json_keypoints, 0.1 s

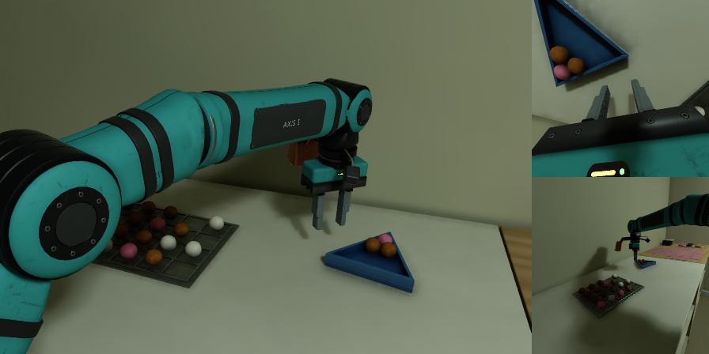R 963 -71 70, 0 0 -100, -84 54 0, 39. Camera 166 -444 558, 76 50 -42, 56 -82 5
{"arm": {"points": [963.4, -71.2, 190.0, 988.0, -87.1, 69.9, 938.1, -55.2, 70.0]}}

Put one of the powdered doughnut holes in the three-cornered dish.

{"arm": {"points": [940.3, -4.7, 190.6, 963.0, -23.1, 70.5, 916.7, 13.8, 70.7]}}
